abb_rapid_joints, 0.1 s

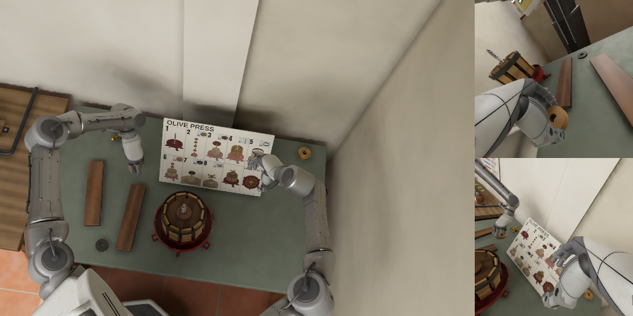R joints 104 45 -107 68 -31 45 150, 711 -17 372, -18 13 -97, 60 80 0, 62, tips 12 12 134, 26 90 135, 6 90 135, -11 43 71. L joints 74 69 -100 79 141 -70 -116, 556 425 87, 1 0 -100, 48 88 0, 45, tips 14 -21 134, 26 -80 135, 6 -83 135, -11 -45 61. Torso joints 760. Base. Camera 108 -213 1769, 40 18 -90, 62 -78 11
T_ROB_R: MoveAbsJ [103.8,45.1,-107.2,68.0,-30.6,45.3,150.2], vmax, fine, tool0;
T_ROB_R: g_MoveTo 62.4;
T_ROB_R: Set_thumb [12.2,11.5,133.7];
T_ROB_R: Set_index [26.0,90.2,134.9];
T_ROB_R: Set_middle [6.5,90.1,134.7];
T_ROB_R: Set_ring [-10.7,43.0,71.2];
T_ROB_L: MoveAbsJ [74.5,69.1,-100.5,78.6,141.3,-69.8,-116.3], vmax, fine, tool0;
T_ROB_L: g_MoveTo 44.7;
T_ROB_L: Set_thumb [13.7,-20.6,134.0];
T_ROB_L: Set_index [25.5,-80.0,135.5];
T_ROB_L: Set_middle [6.3,-82.9,135.4];
T_ROB_L: Set_ring [-10.7,-45.3,60.8];
Set_torso [760.4];
Set_base [0.0,0.0,0.0];

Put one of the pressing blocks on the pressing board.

T_ROB_R: MoveAbsJ [103.9,45.1,-107.2,67.9,-30.6,45.4,150.2], vmax, fine, tool0;
T_ROB_R: g_MoveTo 62.3;
T_ROB_R: Set_thumb [12.5,11.4,133.7];
T_ROB_R: Set_index [26.1,90.3,134.9];
T_ROB_R: Set_middle [6.5,90.3,134.7];
T_ROB_R: Set_ring [-10.7,43.0,71.3];
T_ROB_L: MoveAbsJ [74.7,69.3,-100.3,78.4,141.5,-70.5,-116.1], vmax, fine, tool0;
T_ROB_L: g_MoveTo 29.6;
T_ROB_L: Set_thumb [14.7,-45.1,128.0];
T_ROB_L: Set_index [24.1,-68.4,132.9];
T_ROB_L: Set_middle [6.3,-68.4,131.4];
T_ROB_L: Set_ring [-10.7,-46.3,60.2];
